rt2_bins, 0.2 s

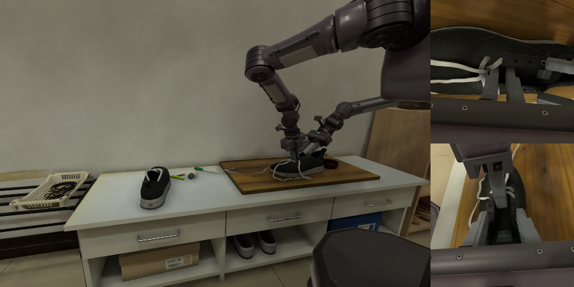R 489 31 530, -8 77 -63, 99 10 0, 41. L 482 86 497, 11 -33 -94, 9 -94 34, 10. Base. Camera -331 704 808, 94 -25 -25, -25 -97 2

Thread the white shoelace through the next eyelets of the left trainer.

0 128 128 128 128 128 128 162 128 128 128 128 128 128 243 128 128 128
